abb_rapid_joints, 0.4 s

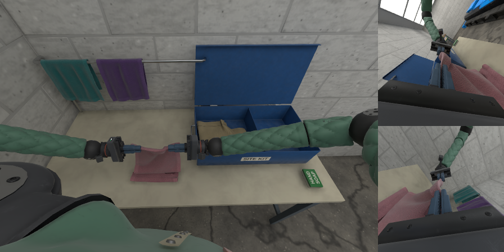R joints 77 17 -123 105 40 34 130, 480 247 244, -37 93 1, 30 12 95, 4. L joints 57 91 -112 120 23 50 129, 426 384 244, 37 -93 0, -30 -12 -95, 5. Torso joints 923. Base. Head 20 49. Camera 135 34 859, 61 22 -76, 34 -94 0
T_ROB_R: MoveAbsJ [77.1,17.2,-122.9,105.0,40.2,33.7,129.8], vmax, fine, tool0;
T_ROB_R: g_MoveTo 4.2;
T_ROB_L: MoveAbsJ [56.5,90.6,-112.5,119.7,23.1,50.4,129.0], vmax, fine, tool0;
T_ROB_L: g_MoveTo 4.7;
Set_torso [923.1];
Set_base [0.0,0.0,0.0];
Set_head [20.1,48.8];

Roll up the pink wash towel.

T_ROB_R: MoveAbsJ [79.7,18.0,-120.4,103.6,36.5,34.5,125.2], vmax, fine, tool0;
T_ROB_R: g_MoveTo 5.6;
T_ROB_L: MoveAbsJ [59.1,91.4,-108.3,120.3,21.5,48.1,124.3], vmax, fine, tool0;
T_ROB_L: g_MoveTo 6.2;
Set_base [-0.1,0.0,0.0];
